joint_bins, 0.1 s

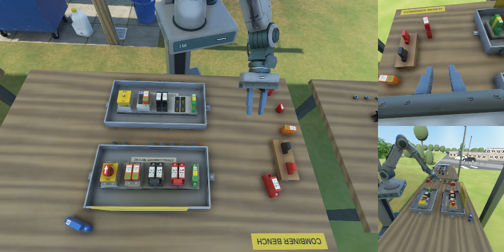R joints 19 33 37 121 62 -42 130, 640 33 108, 73 -23 -64, -30 -95 0, 29. Torso joints 505. Base. Camera 862 -293 606, -42 18 -89, 31 95 5

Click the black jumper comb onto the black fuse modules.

117 137 126 112 136 122 119 68 128 128 128 128
